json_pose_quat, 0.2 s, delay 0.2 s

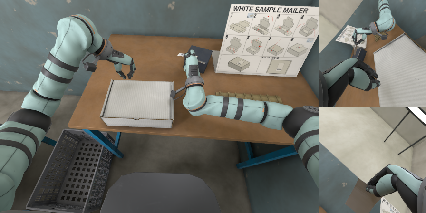R 601 -90 980, 95 7 -31, 31 0 95, 0, tips 13 34 104, 16 42 105, 3 42 105. L 513 141 953, -2 5 -100, -39 92 5, 4, tips 13 -31 105, 18 -48 105, 4 -48 106. Base. Head 2 50. Camera 144 2 1335, 52 2 -85, 3 -100 0
{"right": {"position": [0.601, -0.090, 0.980], "rotation": [0.398, 0.556, 0.586, 0.434], "gripper": 0.000, "thumb": [0.013, 0.034, 0.104], "index": [0.016, 0.042, 0.105], "middle": [0.003, 0.042, 0.105]}, "left": {"position": [0.513, 0.141, 0.953], "rotation": [0.004, 0.200, -0.980, -0.025], "gripper": 0.004, "thumb": [0.013, -0.031, 0.105], "index": [0.018, -0.048, 0.105], "middle": [0.004, -0.048, 0.106]}, "base": [0.000, 0.000, 0.000], "head": [0.030, 0.870]}

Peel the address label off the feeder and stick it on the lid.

{"right": {"position": [0.537, -0.028, 0.997], "rotation": [0.382, 0.524, 0.599, 0.470], "thumb": [0.014, 0.046, 0.099], "index": [0.016, 0.031, 0.101], "middle": [0.004, 0.038, 0.103]}, "left": {"position": [0.514, 0.141, 0.953], "thumb": [0.012, -0.031, 0.105]}}
